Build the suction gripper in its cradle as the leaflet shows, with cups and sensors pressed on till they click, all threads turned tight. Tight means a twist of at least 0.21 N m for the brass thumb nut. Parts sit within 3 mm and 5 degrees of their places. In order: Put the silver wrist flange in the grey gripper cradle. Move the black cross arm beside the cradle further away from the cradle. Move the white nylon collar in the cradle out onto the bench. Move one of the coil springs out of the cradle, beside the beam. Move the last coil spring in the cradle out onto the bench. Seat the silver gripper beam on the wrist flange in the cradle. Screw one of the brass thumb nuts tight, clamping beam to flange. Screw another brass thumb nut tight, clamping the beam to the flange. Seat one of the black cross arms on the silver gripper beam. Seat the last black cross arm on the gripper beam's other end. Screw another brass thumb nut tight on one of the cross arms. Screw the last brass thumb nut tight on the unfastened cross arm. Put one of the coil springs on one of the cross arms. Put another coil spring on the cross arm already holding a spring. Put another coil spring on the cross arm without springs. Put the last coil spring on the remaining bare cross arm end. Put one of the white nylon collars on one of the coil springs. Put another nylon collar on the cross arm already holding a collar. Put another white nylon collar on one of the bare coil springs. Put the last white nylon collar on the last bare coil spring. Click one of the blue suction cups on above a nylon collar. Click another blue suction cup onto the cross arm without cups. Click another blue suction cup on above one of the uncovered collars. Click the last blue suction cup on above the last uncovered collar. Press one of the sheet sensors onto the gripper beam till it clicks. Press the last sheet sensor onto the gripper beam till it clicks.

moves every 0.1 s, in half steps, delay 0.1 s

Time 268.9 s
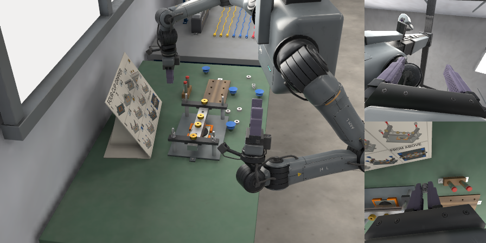C534 R479761719500600501512499599015e543672745 L544673529508405531486468406094e628723532

R563480418499530498500
R552492437499522498500
R536502458499514498500
R518504481
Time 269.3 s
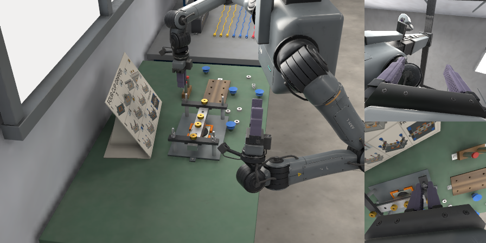C534 R491757701499600501533500594015e545670746 L544673529508405531486468406094e628723532

R506502495
hold
hold
R501516502
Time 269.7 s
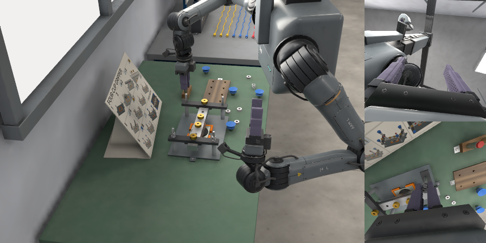C534 R494757698500600500536500593015e545671746 L544673529508405531486468406094e628723532

R504530502
R503532500
R500530500
R500534500
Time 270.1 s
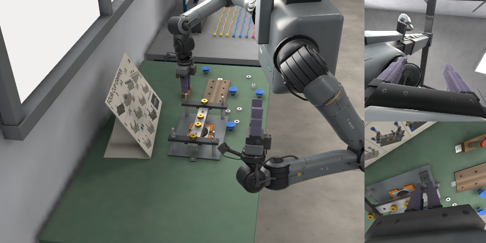C534 R494762699500600500536500593015e545672745 L544673529508405531486468406094e628723532

R500540500e495508497
R500542500
R498536501
R500522500
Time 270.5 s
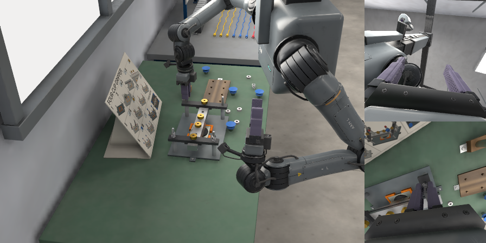C534 R494771699500600500536500593015e544675744 L544673529508405531486468406094e628723532

hold
hold
hold
R500500500500502500510
R500500500500502500509
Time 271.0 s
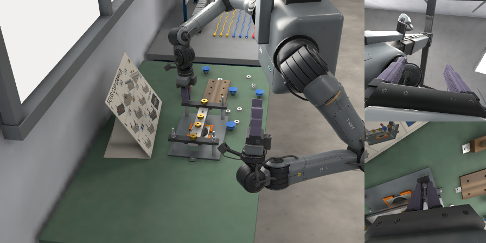C534 R494774699500600500535500593015e544676744 L544673529508405531486468406094e628723532

hold
hold
hold
hold
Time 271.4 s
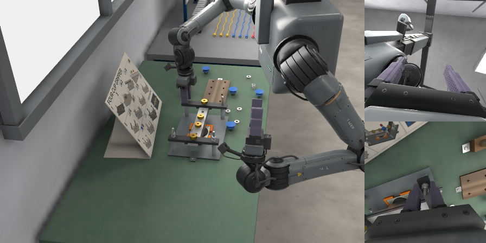C534 R494774699500600500536500593024e544676744 L544673529508405531486468406094e628723532

R500484500
R500458500
R514446511500506500500
R540450530500520500500
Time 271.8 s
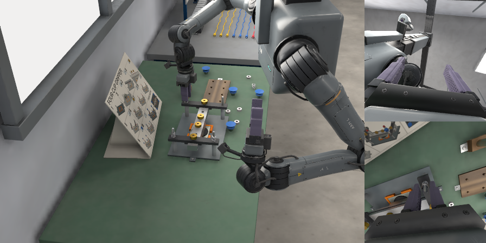C534 R494769699500600500536500593024e545674745 L544673529508405531486468406094e628723532

R567470548500532500504
R585498560500542500500
R594516565499546498500
R595522567499546498500
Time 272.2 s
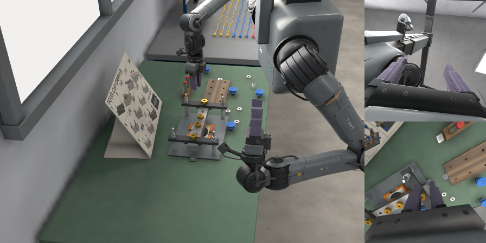C534 R508763708500600501557500582027e558659750 L544673530508405531486468406094e628723532

R594524568500546500500
R594524568498546501500e551430493
R594524568498546501500e544442490
R592524569500546500500e532454489
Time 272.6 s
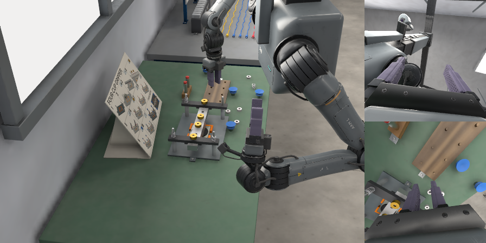C534 R529768723500600500582500557028e570642749 L544673529508405531487468406094e628723532

R593526567500546500500e524466491
R593526567500546500500e518478493
R593528567500546500500e515488496
R593530567500546500500
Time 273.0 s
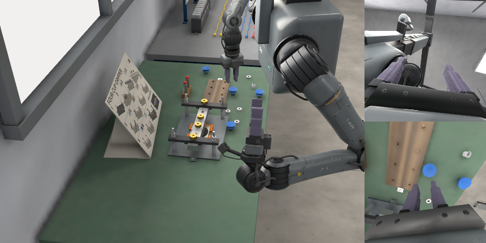C534 R550774739500600500597500524028e576634747 L544673529508405531486468406094e628723532

R590532566500544500500
R586536562500542500500
R567538548501534502500
R541540529503520500500
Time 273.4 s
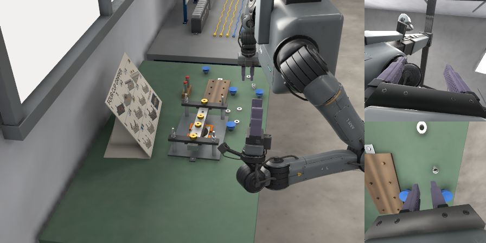C534 R570781753500600499599500490028e577636748 L544673530508405531486468406094e628723532

R517530512502510499500
R505514503
R501502502500500500500
hold
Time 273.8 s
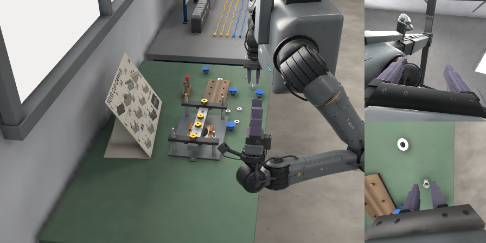C534 R576787757500600500598500479028e575642749 L544673529508405531486468406094e628723532

hold
R502514499
R503526497
R503528497
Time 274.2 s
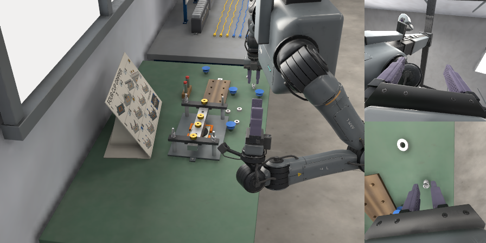C534 R576789758500600500598500480028e574643749 L544673530508405531486468406094e628723532

R502522499
R500512500
hold
hold
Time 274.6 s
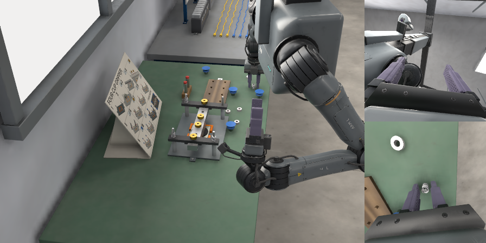C534 R576793757500600500598500480028e572648750 L544673529508405531486468406094e628723532

R500500500500500500472
hold
hold
hold
hold
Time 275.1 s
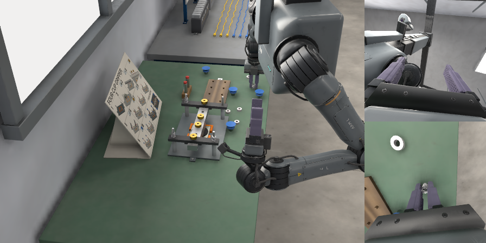C534 R576793757500600500598500480016e572648750 L544673529508405531486468406094e628723532

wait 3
R500480500
R500458500
R501440502
R500434500
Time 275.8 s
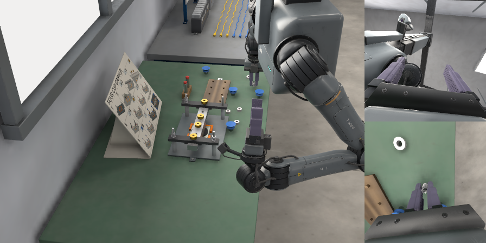C534 R576789757500600500598500480015e574644749 L544673529508405531486468406094e628723532

R500444500e529446485
R500460500
R500480500
hold
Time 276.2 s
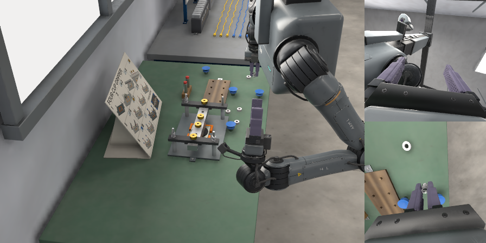C534 R576777757500600500598500480015e579632746 L544673529508405531486468406094e628723532

R500500500
hold
B499501500
B492503500
B479506500
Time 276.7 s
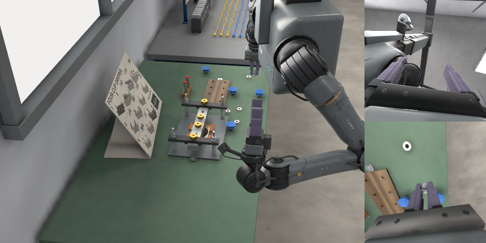C534 R577776757500600500598500480015e580631746 L545673529508405531487468406094e629723532

B465510500
B454513500
B448514500
B447514500
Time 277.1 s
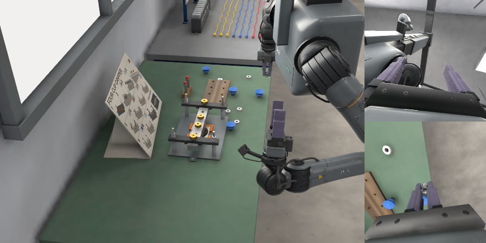C534 R594776753500600500598500480015e594631743 L562673526508405531486468406094e643723528

B452513501
B460511501
B472508500
B487504500
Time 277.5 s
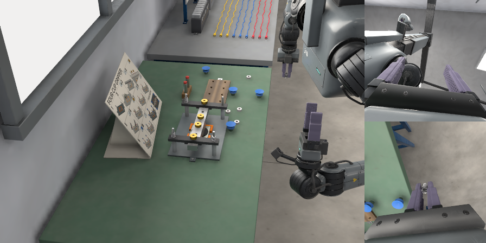C534 R615776749500600500598500480015e616631738 L583673521508405531487468406094e665723524

hold
hold
hold
hold
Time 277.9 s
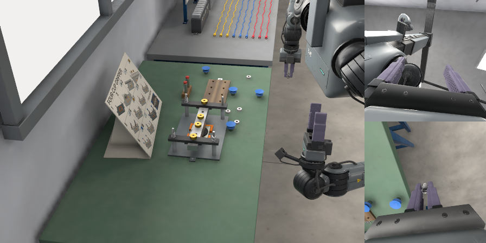C534 R615776749500600500598500480015e619631737 L584673521508405531487468406094e668723523

hold
hold
R477494485
R452488466
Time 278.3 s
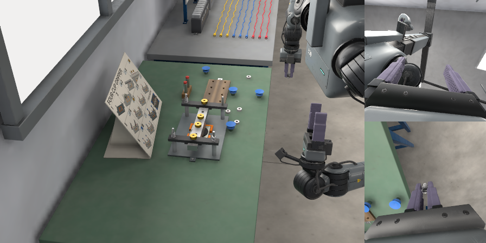C534 R615776748500600500598500480015e619631738 L584673521508405531487468406094e668723523

R430482451
R417478441
R410476436
R408476433
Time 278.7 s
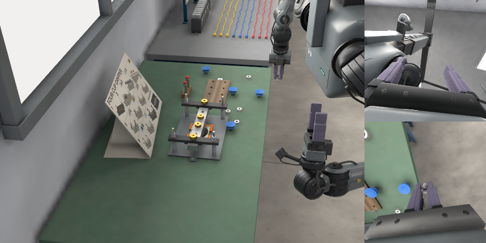C534 R599771737500600500598500480015e619629737 L584673521508405531487468406094e668723523

R406476432
R405476433
R405476433
R406476434
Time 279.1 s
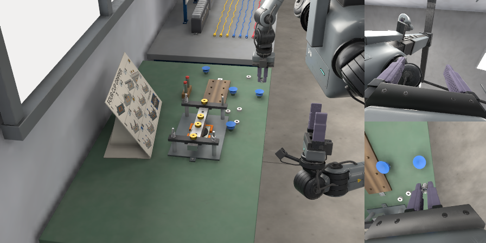C534 R578766722500600500598500480015e615632738 L584673521508405531487468406094e668723523

R406476434
R406476434
R406478434
R406478434
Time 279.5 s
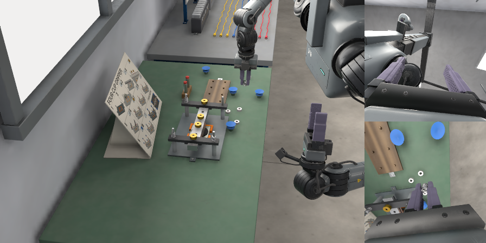C534 R557760707500600500598500480015e607645741 L584673521508405531487468406094e668723523

R409480435
R415484440
R437494453
R458504470e453538484
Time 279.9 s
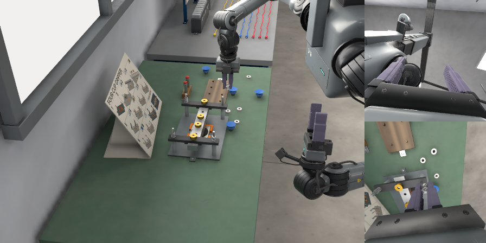C534 R537756693500600500598500480015e591665740 L584673521508405531487468406094e668723523

R480504485e474514490
R495500497
hold
hold
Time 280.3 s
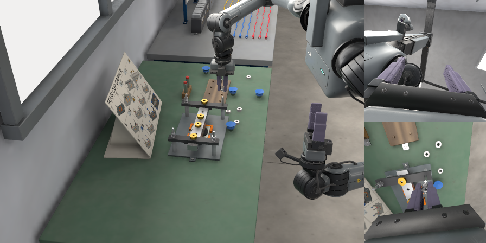C534 R533757690500600500598500480015e585670737 L584673521508405531487468406094e668723523

R500516500
R502532499
R502534499
R500532500
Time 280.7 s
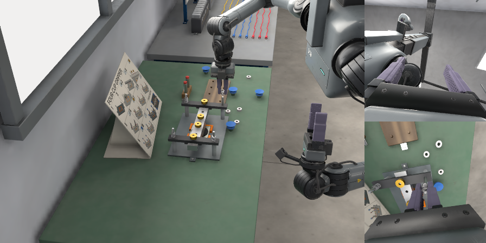C534 R533761690500600500598500480015e585671737 L584673521508405531487468406094e668723523

R500536500
R500540500
R502542499
R500536500
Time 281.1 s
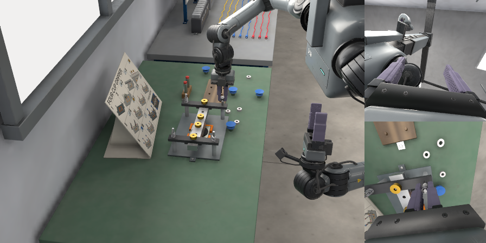C534 R534770690500600500598500480015e584675736 L584673521508405531487468406094e668723523

R500522500
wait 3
R500500500500500500510
R500500500500500500509
hold
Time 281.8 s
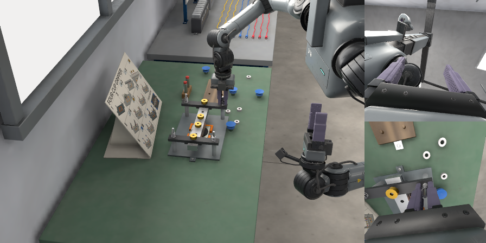C534 R534774690500600500598500480015e584677735 L584673521508405531487468406094e668723523

hold
hold
hold
R500486500
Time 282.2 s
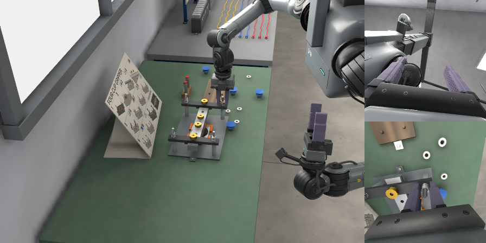C534 R534774690500600500598500480024e584677735 L584673521508405531487468406094e668723523

R500462500
R512448511500486500500
R532450530500464500500
R554470551500442500510
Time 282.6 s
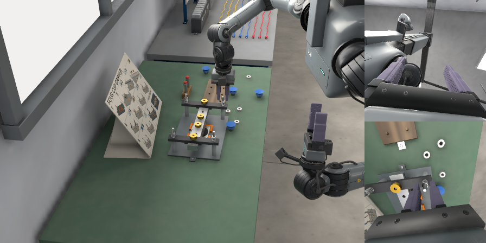C534 R534766691500600500599500484024e586673737 L584673521508405531487468406094e668723523

R571498566500422500500
R570532564499422498500
R557564554499436498500
R538586534500456500500
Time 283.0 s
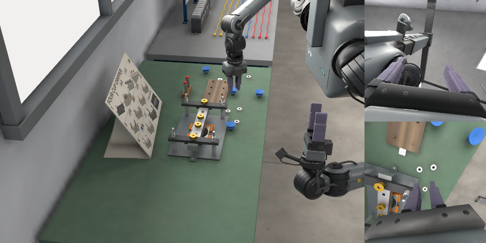C534 R548766704500600500593500536024e598658741 L584673521508405531487468406094e668723523

R519596518501478502500
R508586507500492500500
R501564502
R500540500
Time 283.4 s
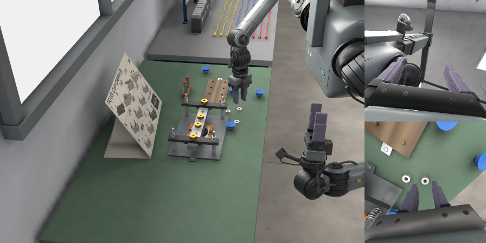C534 R554786709501600500584500555034e597664741 L584673521508405531487468406094e668723523

hold
R500502500
hold
hold
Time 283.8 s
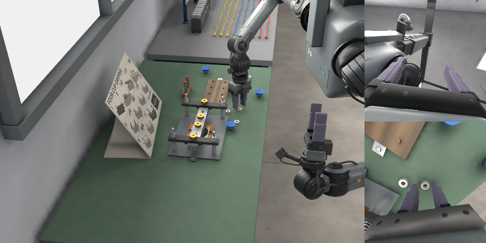C534 R554791709501600500584500555034e596668740 L584673521508405531487468406094e668723523

R500516497
R502530496501500502466
R502522496
R500508500
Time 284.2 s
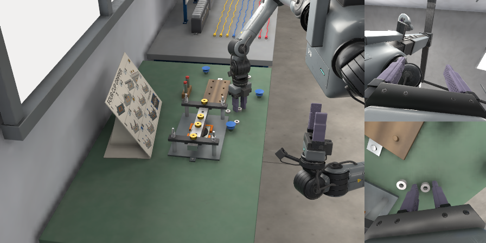C534 R554795708500600500584500555034e595670740 L584673521508405531487468406094e668723523

hold
hold
hold
hold
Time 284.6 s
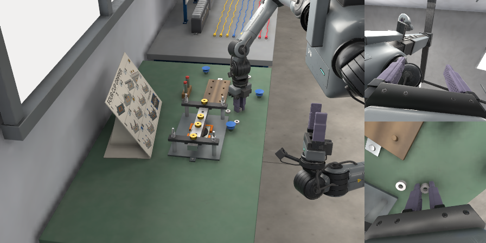C534 R554795709500600501584500555020e595671739 L584673521508405531487468406094e668723523

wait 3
R485484504
R466466509
R447448514
R435436511
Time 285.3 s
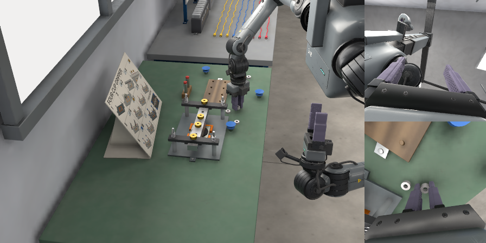C534 R550791710500600501584500555020e595669740 L584673521508405531487468406094e668723523

R432426498
R438420481
R454416462
R472418446
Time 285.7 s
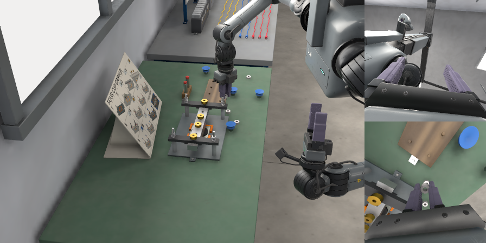C534 R536775709500600500584500555020e592668739 L584673521508405531487468406094e668723523

R489428435
R499442432
R504466445
R507486461
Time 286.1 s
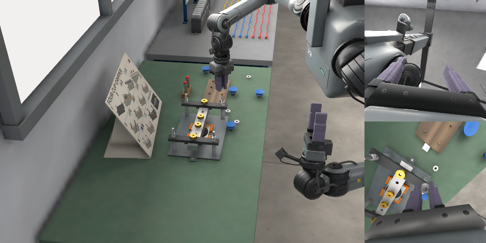C534 R532759696499600501584500555020e587669738 L584673521508405531487468406094e668723523

R504496479
R501500492
hold
hold
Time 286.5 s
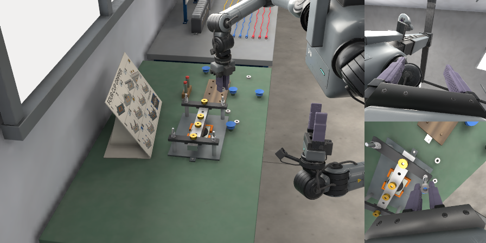C534 R533757690500600500584500555020e585671737 L584673521508405531487468406094e668723523

R501518502
R501536502e500506500
R502538499e496504498
R499532498
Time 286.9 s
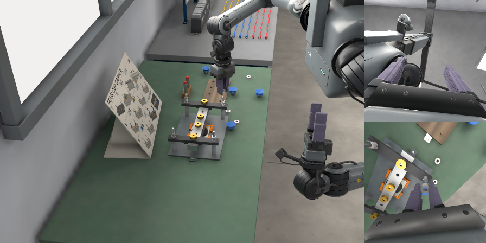C534 R534761691500600501584500555020e585672737 L584673521508405531487468406094e668723523

R500534500
R500536500
R500524500
hold
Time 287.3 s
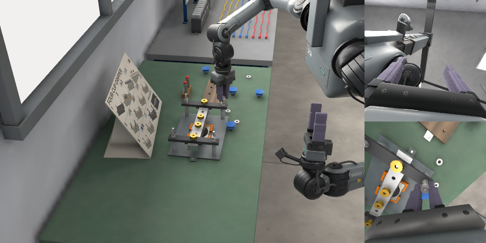C534 R533769690500600500584500555020e584674736 L584673521508405531487468406094e668723523

hold
hold
R500500500500500500510
hold
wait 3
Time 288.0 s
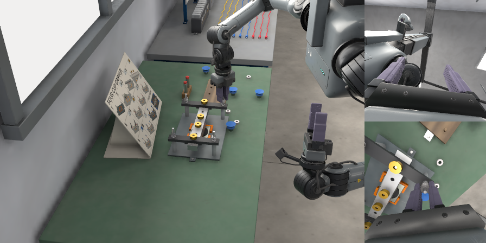C534 R533770690500600501584500555021e584675736 L584673521508405531487468406094e668723523

hold
R500496500
R501472502
R505452509500500500504
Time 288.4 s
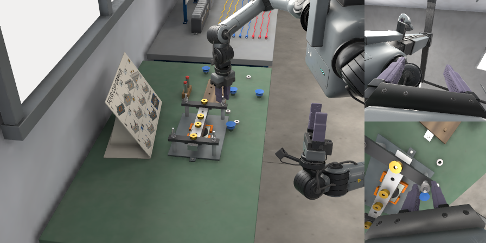C534 R534769690500600500584500555030e584674736 L584673521508405531487468406094e668723523

R518458545500506500500
R533478579499514498500
R543500599499516498500
R546516602500516500500
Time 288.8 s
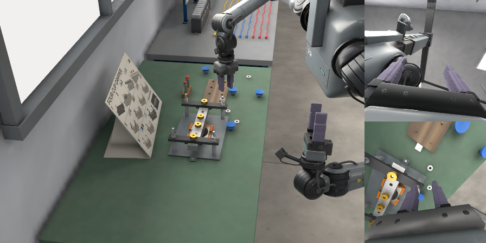C534 R539761703500600500587500549034e591665740 L584673521508405531487468406094e668723523

R544524603498518501500
R544528603498518501500
R544530603500516500500
R546530602500516500500
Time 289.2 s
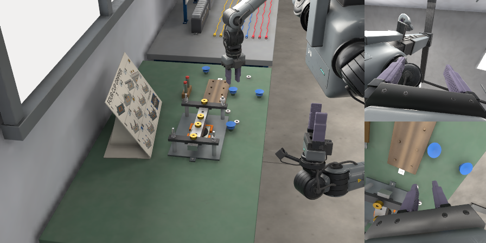C534 R549767726500600500593500537034e603651742 L584673521508405531487468406094e668723523

R545532600501516502500
R544532603501516502500
R543532601500518500500
R543534601500518500500
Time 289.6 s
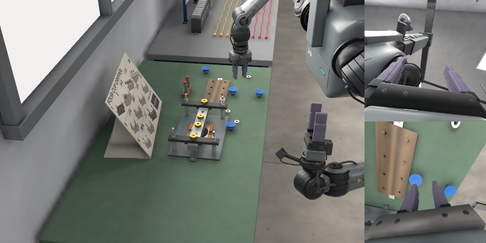C534 R559774749500600500597500525034e606647741 L584673521508405531487468406094e668723523

R545536600500516500500
R543536599500516500500
R540538594503516500500
R537540584503514500500
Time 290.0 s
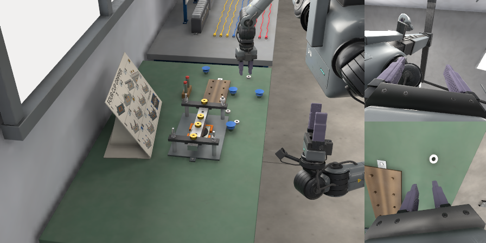C534 R568782771500600499599500512034e604651742 L584673521508405531487468406094e668723523

R526540558500510500500
R516536533500506500500
R506522513
hold
